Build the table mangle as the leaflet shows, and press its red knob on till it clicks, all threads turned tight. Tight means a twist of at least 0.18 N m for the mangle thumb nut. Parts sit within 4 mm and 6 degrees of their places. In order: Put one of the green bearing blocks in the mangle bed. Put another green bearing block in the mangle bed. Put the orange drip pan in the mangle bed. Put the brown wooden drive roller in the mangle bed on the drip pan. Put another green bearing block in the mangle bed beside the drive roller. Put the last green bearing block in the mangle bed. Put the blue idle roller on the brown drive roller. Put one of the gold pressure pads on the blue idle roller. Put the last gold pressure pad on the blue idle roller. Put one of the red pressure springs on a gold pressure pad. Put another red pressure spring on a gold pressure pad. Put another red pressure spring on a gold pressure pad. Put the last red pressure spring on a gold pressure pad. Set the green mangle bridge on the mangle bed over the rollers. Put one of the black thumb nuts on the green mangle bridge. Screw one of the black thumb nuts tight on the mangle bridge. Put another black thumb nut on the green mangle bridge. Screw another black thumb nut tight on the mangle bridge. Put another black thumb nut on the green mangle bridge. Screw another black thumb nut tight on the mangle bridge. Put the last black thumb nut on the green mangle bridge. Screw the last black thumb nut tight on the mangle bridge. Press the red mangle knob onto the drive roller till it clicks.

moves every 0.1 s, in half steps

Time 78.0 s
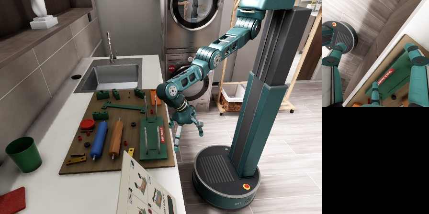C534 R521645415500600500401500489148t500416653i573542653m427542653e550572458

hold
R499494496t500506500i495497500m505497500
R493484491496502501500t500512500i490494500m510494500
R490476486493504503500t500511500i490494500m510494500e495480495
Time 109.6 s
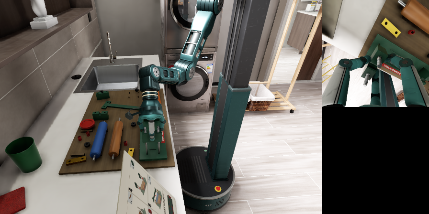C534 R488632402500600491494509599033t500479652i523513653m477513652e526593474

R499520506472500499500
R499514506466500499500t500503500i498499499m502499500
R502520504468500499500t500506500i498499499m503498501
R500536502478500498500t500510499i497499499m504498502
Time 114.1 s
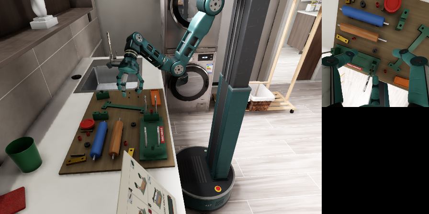C534 R457613465486597480516522596094t500445652i548527653m452528653e519600504

R507546623514514495500
R519552620515514493500
R528554615513514493500
R536558612511512493500
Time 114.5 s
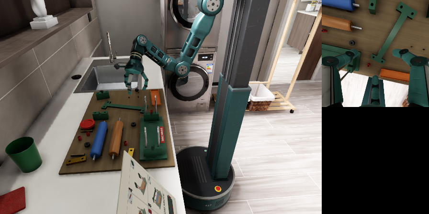C534 R461625491489599490526512596094t500445652i548527653m452528653e527604514

R544562608511512491500
R553564601511512489500
R560564594509512491500
R561560582507512491500
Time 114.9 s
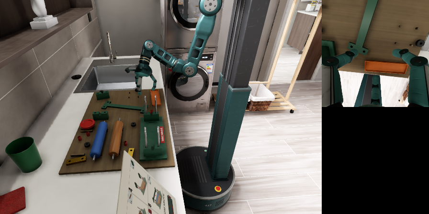C534 R473638512495600497535505594094t500445652i548527653m452528653e540608518

R558554567505510490500
R550544551505508492500
R539534538502506496500
R526522526502504498500
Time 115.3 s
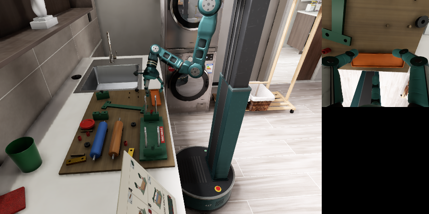C534 R483647522499600499540502592094t500445652i548527653m452528653e549610518

R517514516502504498500
R509508507
hold
hold
hold
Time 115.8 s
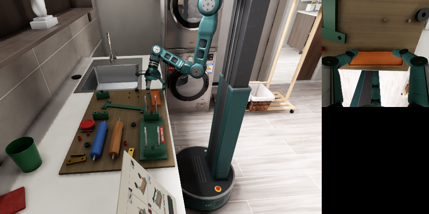C534 R485648524499600500541501591094t500445652i548527653m452528653e552610518

R498522500
R500544500500498498500
R502548500
R500536500500500500500
